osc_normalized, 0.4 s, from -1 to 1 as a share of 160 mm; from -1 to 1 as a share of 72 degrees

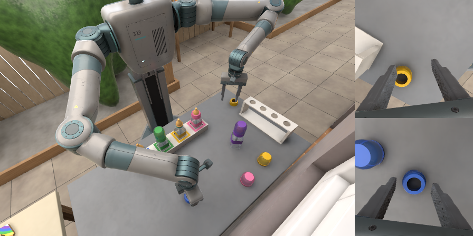R 700 -186 49, 0 0 -100, 99 -13 0, 68. L 397 306 80, -1 -1 -100, -70 -71 1, 68. Base. Camera 863 -262 760, -59 27 -76, 52 85 -10

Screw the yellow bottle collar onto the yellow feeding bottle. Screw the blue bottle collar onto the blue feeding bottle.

[-0.001, 0.002, 0.001, 0.000, 0.000, 0.000, -0.07, -0.015, 0.212, -0.129, -0.002, -0.003, 0.054, -0.06, 0.000, 0.000, 0.000]
